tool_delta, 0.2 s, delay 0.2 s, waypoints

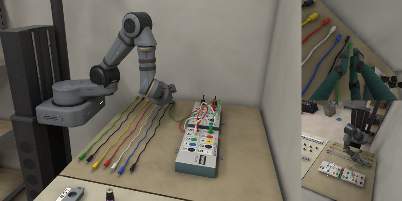R 100 473 1222, 36 50 79, 19 -87 46, 14. Base. Camera 1340, 0 36 93, 100 -1 0

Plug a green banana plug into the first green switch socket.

R500499508501500500500 B500500500
